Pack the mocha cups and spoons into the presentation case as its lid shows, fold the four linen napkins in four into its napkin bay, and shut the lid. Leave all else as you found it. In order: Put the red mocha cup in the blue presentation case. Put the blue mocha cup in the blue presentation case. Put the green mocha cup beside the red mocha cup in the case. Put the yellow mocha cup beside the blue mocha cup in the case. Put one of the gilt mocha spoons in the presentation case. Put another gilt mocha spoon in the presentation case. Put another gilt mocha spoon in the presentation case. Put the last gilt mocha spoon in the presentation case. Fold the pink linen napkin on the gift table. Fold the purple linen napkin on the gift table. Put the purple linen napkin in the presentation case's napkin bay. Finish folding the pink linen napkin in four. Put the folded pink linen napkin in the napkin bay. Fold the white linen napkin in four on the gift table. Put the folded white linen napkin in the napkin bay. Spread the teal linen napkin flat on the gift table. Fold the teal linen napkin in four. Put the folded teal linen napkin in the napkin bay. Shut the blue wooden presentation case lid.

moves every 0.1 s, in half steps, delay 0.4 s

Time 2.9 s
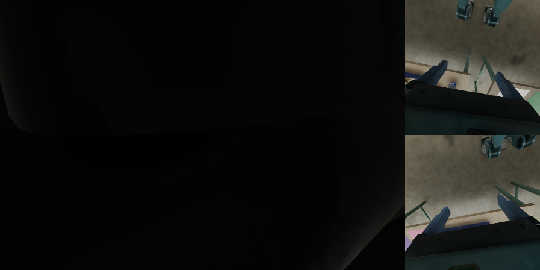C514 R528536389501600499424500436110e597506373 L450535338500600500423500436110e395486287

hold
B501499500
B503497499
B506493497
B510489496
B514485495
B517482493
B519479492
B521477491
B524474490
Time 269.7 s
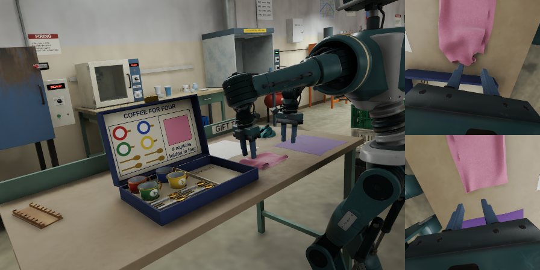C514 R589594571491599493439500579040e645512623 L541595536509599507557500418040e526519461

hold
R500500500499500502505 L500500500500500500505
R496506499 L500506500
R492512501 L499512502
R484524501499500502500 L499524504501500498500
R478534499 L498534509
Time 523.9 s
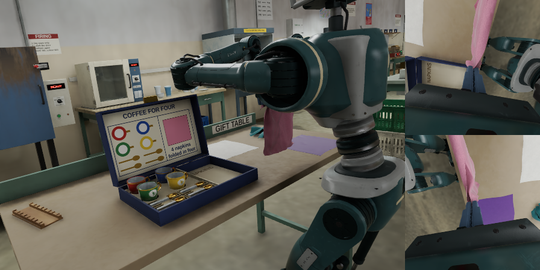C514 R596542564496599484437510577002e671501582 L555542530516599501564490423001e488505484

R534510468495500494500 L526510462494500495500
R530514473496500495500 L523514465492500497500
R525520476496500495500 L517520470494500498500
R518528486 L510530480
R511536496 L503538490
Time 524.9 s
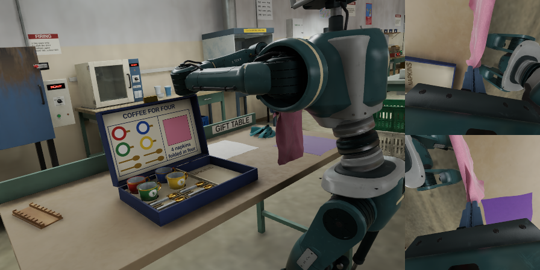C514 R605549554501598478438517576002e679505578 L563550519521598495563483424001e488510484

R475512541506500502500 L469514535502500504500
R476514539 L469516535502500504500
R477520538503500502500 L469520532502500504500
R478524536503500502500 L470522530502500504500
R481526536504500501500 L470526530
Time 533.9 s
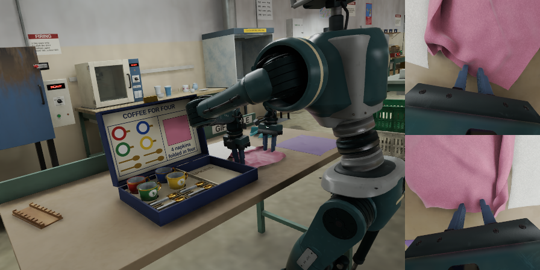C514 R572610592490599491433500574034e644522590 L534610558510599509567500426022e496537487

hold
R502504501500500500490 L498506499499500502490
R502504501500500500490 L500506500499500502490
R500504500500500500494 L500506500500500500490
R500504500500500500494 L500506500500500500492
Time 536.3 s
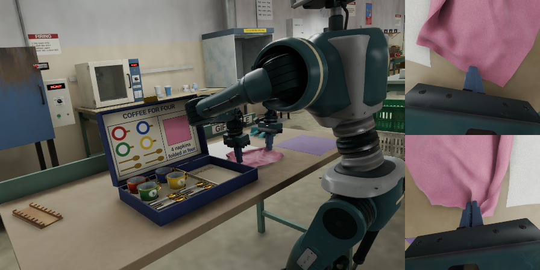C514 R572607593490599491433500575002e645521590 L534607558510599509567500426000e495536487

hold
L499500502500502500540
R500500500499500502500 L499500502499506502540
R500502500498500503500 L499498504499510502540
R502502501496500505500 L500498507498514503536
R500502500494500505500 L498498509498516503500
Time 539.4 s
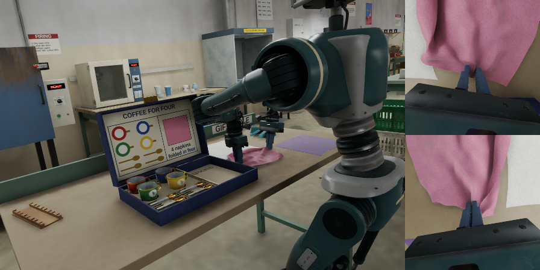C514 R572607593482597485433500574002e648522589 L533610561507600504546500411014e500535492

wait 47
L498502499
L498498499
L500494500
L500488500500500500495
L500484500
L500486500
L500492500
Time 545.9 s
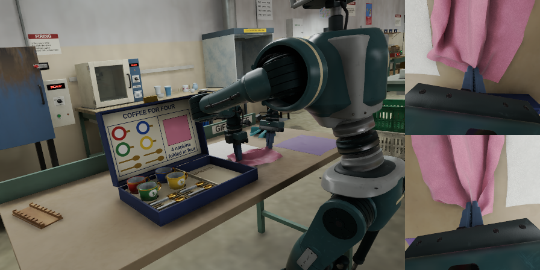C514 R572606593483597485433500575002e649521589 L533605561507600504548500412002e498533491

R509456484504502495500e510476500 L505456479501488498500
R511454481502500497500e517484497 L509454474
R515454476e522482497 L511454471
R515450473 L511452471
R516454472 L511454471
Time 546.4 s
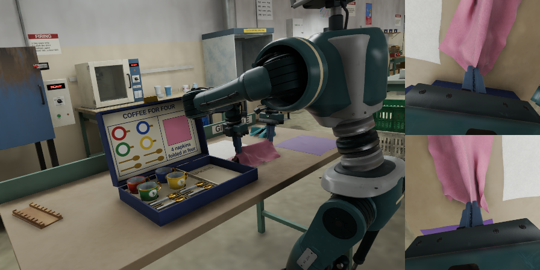C514 R573595590489599491436500577002e650515590 L533595558510599507561500421002e493529487

R517454473 L514452471
R519456471 L515456469
R521464468498500499500 L519466464498500499500
R526478462497500498500 L524476461495500496500
R532488459495500496500 L531488458495498496500
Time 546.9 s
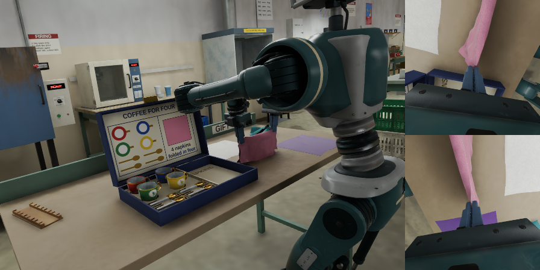C514 R577583584490599492436500577002e655510589 L536583550509599508564500423002e488524483

R535496456494500495500 L535496456495500496500
R537500453494500495500 L537502453494500495500
R537502453494500495500 L536502452494500495500
R539502454494500495500 L537500453494500495500
R539502454495500494500 L537500453494500495500
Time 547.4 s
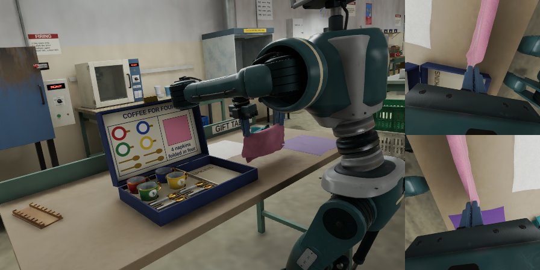C514 R583575575491599490436502577002e662508586 L541575541511599507564498423002e486520480

R539500454495500494500 L537502453494500495500
R536500455494500495500 L537502453495500494500
R536500455495500496500e525498486 L536500455495500494500
R534502458495500496500e524496488 L534500458495500496500
R525500469495500496500 L525502469495500496500
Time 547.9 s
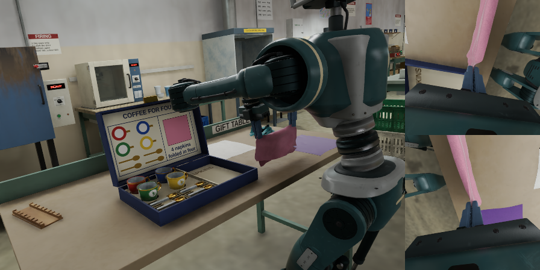C514 R593575563495599485437509577002e669509584 L551575528515599502564492423002e485522479

R517500480 L515502479
R507500490 L507500490
hold
hold
hold
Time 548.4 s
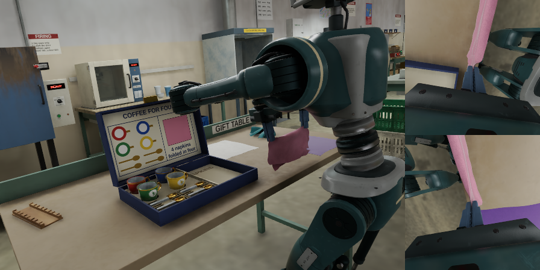C514 R602575552499598481437514577002e675509580 L560575517519598498563486424002e485524479

hold
hold
hold
hold
R502504501 L500504500
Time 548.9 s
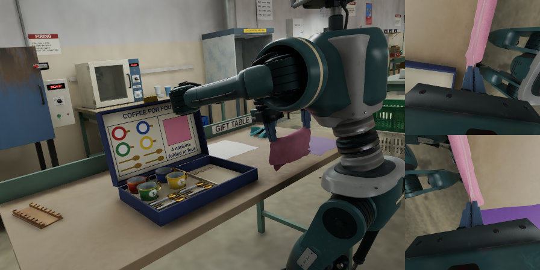C514 R603575551499598480437515576002e675510580 L561575516520598497563485424002e485524479

R502510501 L498510499
R502520501498500499500 L498520499498500499500
R502528501 L498526499
R502532504498500499500 L496532499498500499500
R501530506498500499500 L496532499
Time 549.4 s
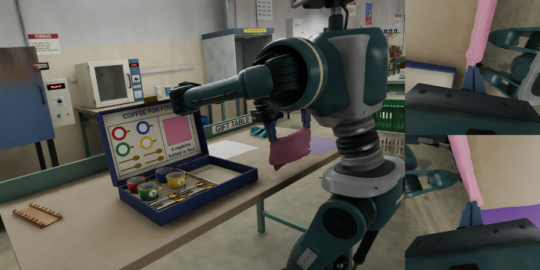C514 R603575551499598480437515576002e675510580 L561575516520598497563485424002e485524479

R496526509500500497500 L491528506498500499500
R492522514500500497500 L487522510
R486516519498500499500 L483518517496500499500
R483512523498500499500 L480514520
R481512526498500499500 L479510522497500498500
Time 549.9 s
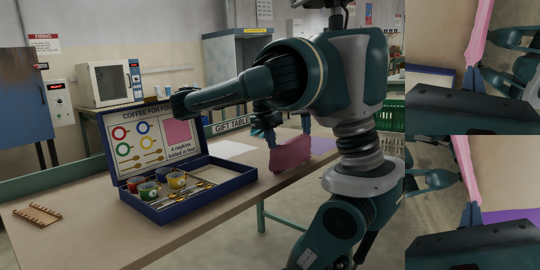C514 R603582551500598479437516576002e675512581 L560582516521598496563484424002e485528477

R481512526497500498500 L478510523
R481510526498500496500 L478510523497498498500
R481510526498500496500 L478512523496500499500
R482510524497500498500 L478512523496500499500
R482510524497500498500 L479510522495500496500
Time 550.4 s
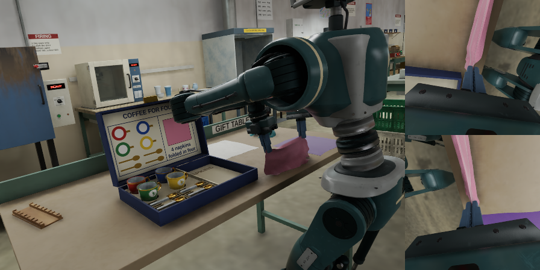C514 R600587556501597477437519576002e670513583 L556586520522597494562481424002e485530476

R481508526496500495500e472498511 L479510522495500496500
R481508526496500495500e467498511 L479510522495500496500
R481510526495500496500e473496510 L478510523494500498500
R482510524495500496500e477502508 L478510523495500496500
R482510524496500495500e474504508 L479512522495500496500
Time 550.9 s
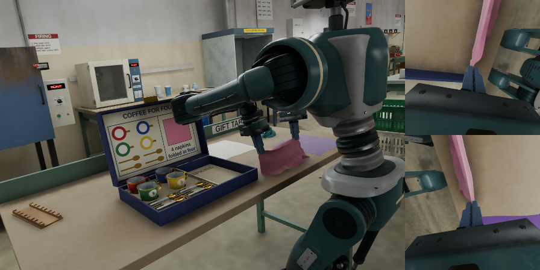C514 R594590562504597474438522575002e663514586 L551589527525596491562477425002e486531477

R482512524496500495500 L479512522495500496500
R482514524496500495500 L480514520495500496500
R483514523495500496500 L479514522495500496500
R482514524495500496500 L480514520492500497500
R482514524494500495500 L480514520492500497500
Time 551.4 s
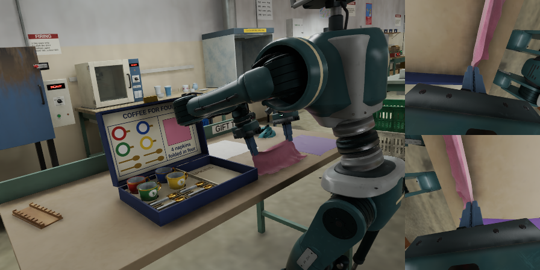C514 R589593568507595470439528574002e656514588 L546593533528595487561472426002e487533478

R483514523495500494500 L482516521495500496500
R483514523496500495500 L480516520495500496500
R483516523495500496500 L480516520494500495500
R483518523494500495500 L480516520494500495500
R485518521495500494500 L481518519495500496500
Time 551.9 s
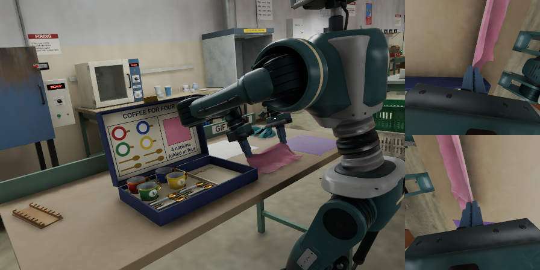C514 R584597574511593465440534572002e648516590 L541596538532593482560466428002e490535481

R485518521496500495500 L481518519495500496500
R486516522495500496500 L484518518495500496500
R487516520495500496500 L484516518494500498500
R489512514 L488512513496500499500
R493506510500500497500 L490508507
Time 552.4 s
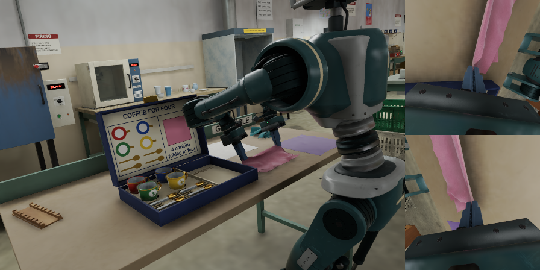C514 R580601580515591461442540571002e639520591 L537601544536591478559460430002e494537485

R498502506 L493504502498500499500
hold
hold
hold
R502502501500500500516 L498502499499502502516
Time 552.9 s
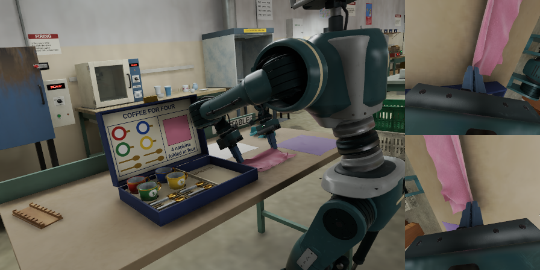C514 R577605584518589458443544569002e632523590 L533605548538589475558456431002e499538489

R502506501 L497506500
hold
L500502500
hold
hold
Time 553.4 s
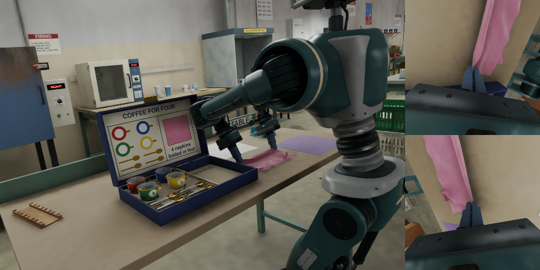C514 R577606584518589458443544569003e632523590 L533605548538589474557455431007e499538490

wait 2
R496500502 L498500503502500501500
R492502507503500502500 L495502506503500502500
R490504513506500505500 L490504513506500505500
R487506518508500506500 L487506518508500506500
R483506523510500507500 L482504521510500507500
R482502521510500510500 L482502521510500510500
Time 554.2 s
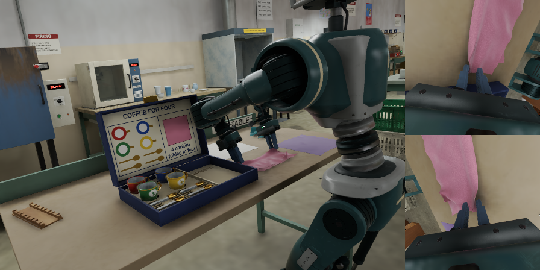C514 R576606584518589458443544569018e632524590 L533606548538589474557456431018e500538490

R485494517508500509500 L485494517510500510500
R492486511508500506500 L492484511508500506500
R496476505508500506500 L495476504506498505500
R500472500506500505516 L501472498506500505516
R510472490508500506500 L510472490508500506500
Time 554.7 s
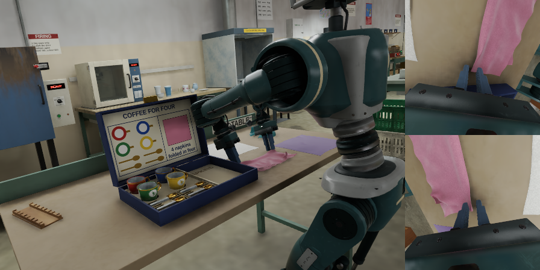C514 R573607589512593465440535572018e631523590 L529607553532593481559464428018e500537491

R518474479510500507500 L520474480511500508500
R529476467513500510500 L527478467512500511500
R532480459513500512500e565472496 L532480459513500512500
R536480457515500513500e566478491 L535480456513500512500
R536480457516500512500e566484489 L535480456514500511500
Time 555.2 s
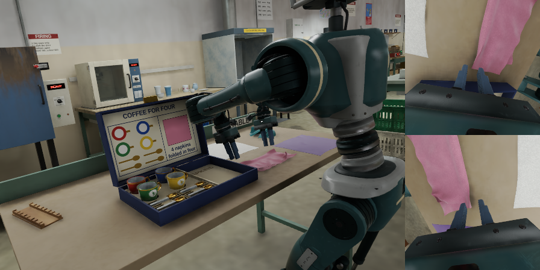C514 R572601589507596471439527574032e636520591 L529601553527595488561473426028e496534488

R534482458514500511500 L534480461514500511500
R531482461512500511500 L533484462513500512500
R524486471508500509500 L526486472508500509500
R516492482506500505500 L516492482506500505500
R506496492 L506496492
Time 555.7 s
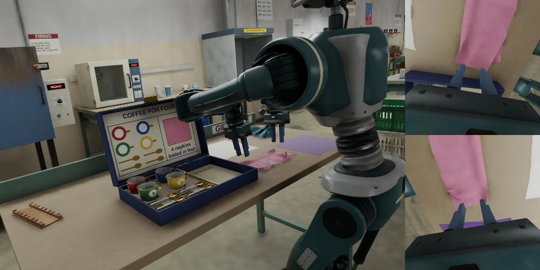C514 R581595579497599484437510577034e653514589 L537595543517599500563490423034e488530480

hold
hold
hold
B500498500
B500494500
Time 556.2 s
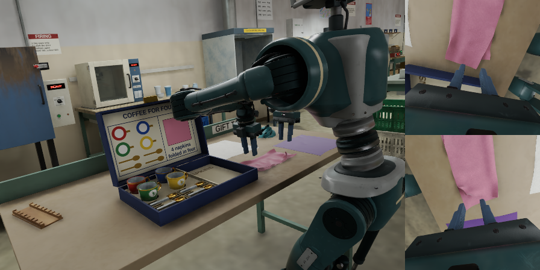C514 R586592573490599492436500577034e662513586 L543592537510599509564500423034e485528477

B500489500
R502502501 B500484500
B500479500
B500476500
B500473499
B500470499
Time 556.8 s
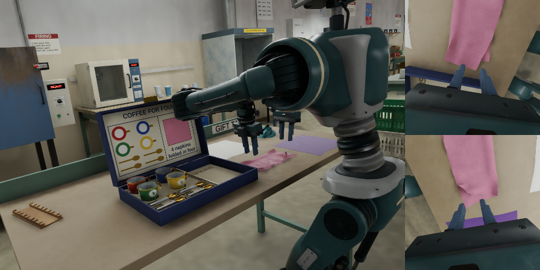C514 R588592574490599492436500577034e664513588 L544592538510599509564500423034e487528479

B500466500
B500464500
B500463500
B500462500
B501462500
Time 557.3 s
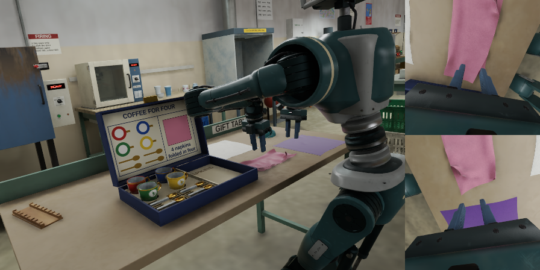C514 R598592583490599492436500577034e674513597 L554592547510599509564500423034e497528488

B501462499
B500462499
B500463500
B500465500
B500468500
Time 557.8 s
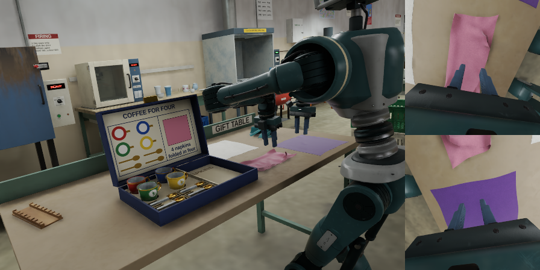C514 R613592596490599492436500577034e688513610 L569592560510599509564500423034e512528501

B500470499
B500473500
B500477500
B500482500
B500486499
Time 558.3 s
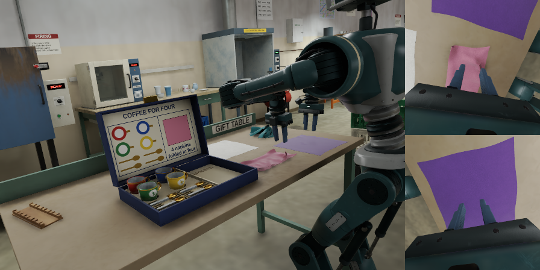C514 R627592609490599492437500577034e703513622 L583592573510599508564500423034e526528514

B500490500
B500494500
hold
hold
hold
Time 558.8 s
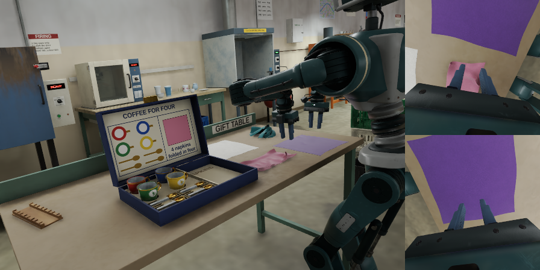C514 R636592616490599492437500577034e712513630 L592592580510599508563500423034e535528521

hold
hold
R506502505500500500512 L505502504500500500512
R514506511501500498500 L514506508499500502500
R529512519502500497500 L525512516498500503500
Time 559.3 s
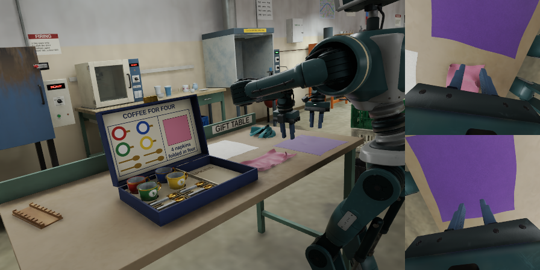C514 R637592617490599492437500577034e713513631 L593592581510599508563500423034e536528522

R540516527504500495500 L533516522496500505500
R545516533504500495500 L539518524496498505500
R543516532504498495500 L539516524496498505500
R533512522 L529512519496500505500
R520508513501500498500 L518508513
R510504507 L508504506
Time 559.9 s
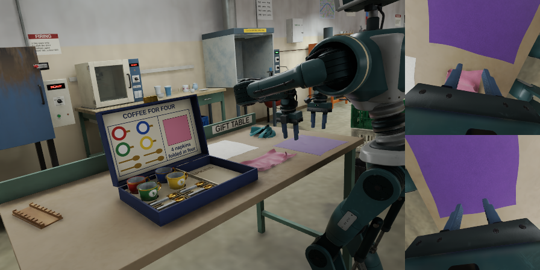C514 R642594621492599493437500577046e717513629 L598594584508599507563500423046e540530528

R503502502501500498500
hold
hold
R500504500 L500504500
R501510498 L503512500
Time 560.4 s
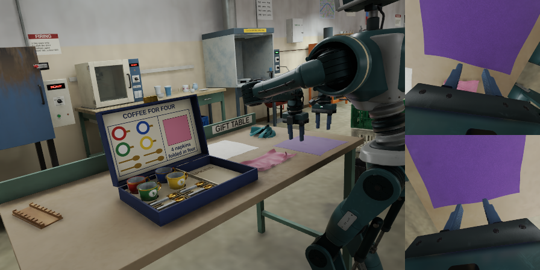C514 R650597626494600495436500577046e722514626 L604597589505600504564500423046e547531535

R505522496500502500500 L506522502
R508530496 L508530503500502500500
R508534496500502500500 L510534503
R508532496502502501500 L509534502500502500500
R505528496 L506528502
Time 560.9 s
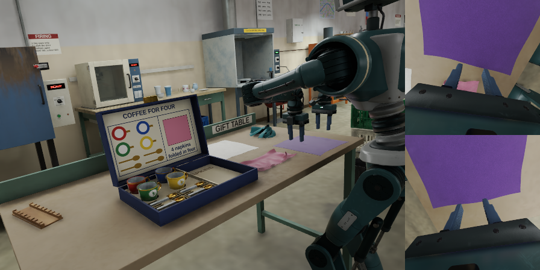C514 R650598626495600495436500577046e722514627 L605598588505600505564500423046e547532535

R504524498 L503522500
R500520500 L500520500
R500518500 L500518500
R500512500 L500512500
R500508500 L500508500
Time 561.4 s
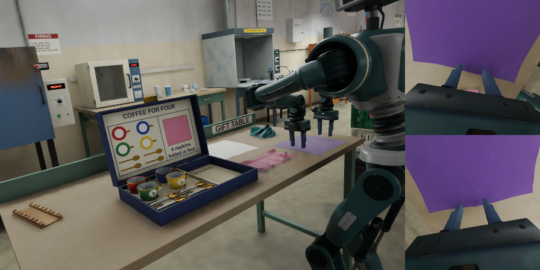C514 R652606625494600496437500578046e721517627 L607607589505600504563500422046e550536536

hold
hold
R500506500500500500490 L500508500500500500490
R500506500500500500490 L500508500500500500490
R500506500499502502490 L499508502500500500490
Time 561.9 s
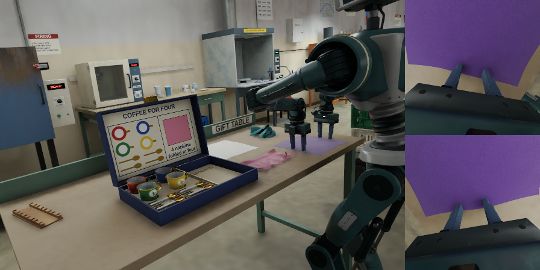C514 R652610625494600496437500578046e720518627 L607610589506600505563500422046e551538536

R500506503499502502490 L497508500500500500490
R500506503500500500490 L498508499502500501490
R500506503502500501495 L498508499
hold
R502506501500500500500
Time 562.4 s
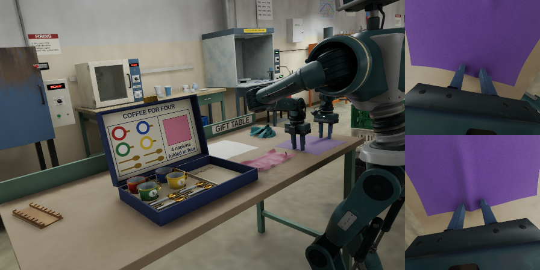C514 R652610624495600495438500578031e720518627 L607610589506600504562500422029e551538536

R500506500500500500490 L497508500500500500490
R500506500500500500490 L497508500500500500490
R502506501500500500493 L497508500499498502493
R502506501500500500494 L497508500499498502493
L497508500500500500500
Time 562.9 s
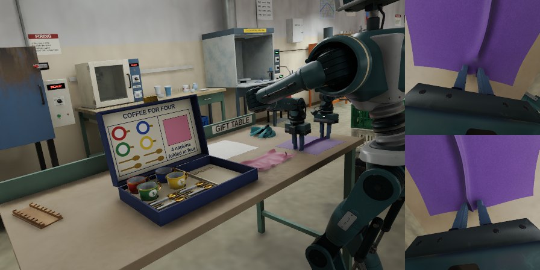C514 R652610625495600496438500578018e720518627 L607610589506600505562500422019e551538536

R502506501500500500495
L496508499500500500495
hold
hold
hold
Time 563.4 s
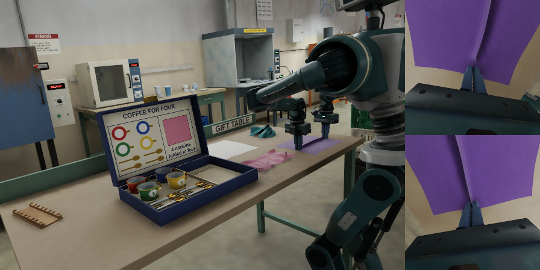C514 R652610625494600496438500578002e720518627 L607610589506600505562500422004e551538536

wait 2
R502504501 L497506500
R502502501 L497504500
R500496503 L498498499
R500490500e496490502 L498492499
R500486500e499486502 L497488500
R500486500e501496498 L498486499
R502490501e501498498 L498490499
R502494501e501500498 L500494500
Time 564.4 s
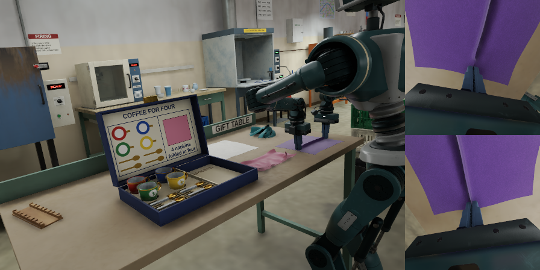C514 R652609625494600496438500578002e720518627 L607609589506600505562500422002e551538536

hold
L500498500
hold
hold
R501494498 L501494498
